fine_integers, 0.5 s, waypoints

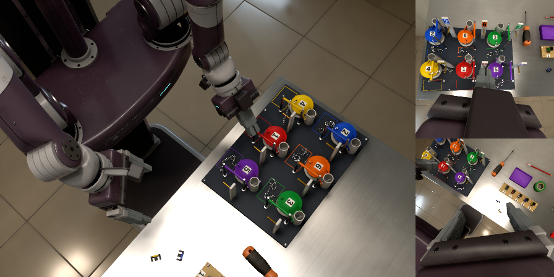R 324 -159 301, 33 28 -90, 69 -73 3, 94. L 362 143 149, 61 -8 -79, -15 -99 -1, 2. Base. Camera 616 -226 1121, -30 27 -92, 76 65 -6
32358,-15858,30098,-27257,-10911,-6358,9400,36171,14336,14921,29237,-2193,10134,239,0,0,0

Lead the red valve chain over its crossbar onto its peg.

32414,-15816,30087,-27254,-10913,-6361,9400,35295,13728,13135,29062,-2583,10052,30,86,31,1
